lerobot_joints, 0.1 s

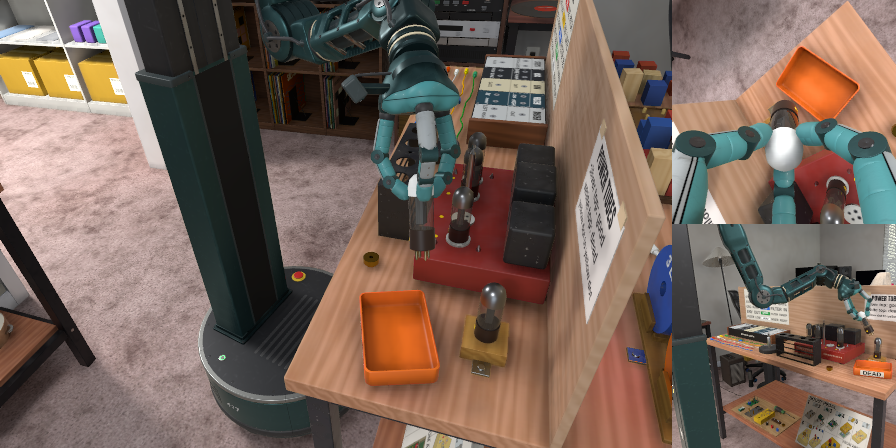R joints 17 13 100 -43 -58 -138, 525 -248 230, 26 -40 -88, -50 72 -48, 24, tips 0 -20 151, 18 10 151, -18 10 151. Torso joints 841. Camera 712 -711 558, -45 65 -61, 85 53 -6
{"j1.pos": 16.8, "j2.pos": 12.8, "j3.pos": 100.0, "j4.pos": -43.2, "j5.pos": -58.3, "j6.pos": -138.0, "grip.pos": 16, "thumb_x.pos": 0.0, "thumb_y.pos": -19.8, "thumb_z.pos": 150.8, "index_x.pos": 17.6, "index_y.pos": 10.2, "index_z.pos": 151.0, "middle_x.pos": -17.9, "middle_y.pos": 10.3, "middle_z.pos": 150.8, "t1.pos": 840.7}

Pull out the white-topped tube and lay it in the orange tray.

{"j1.pos": 20.8, "j2.pos": 11.6, "j3.pos": 93.7, "j4.pos": -51.9, "j5.pos": -46.7, "j6.pos": -128.8, "grip.pos": 6, "thumb_x.pos": 0.0, "thumb_y.pos": 7.6, "thumb_z.pos": 134.6, "index_x.pos": -16.3, "index_y.pos": -9.2, "index_z.pos": 123.8, "middle_x.pos": 16.3, "middle_y.pos": -9.2, "middle_z.pos": 124.4, "t1.pos": 840.7}
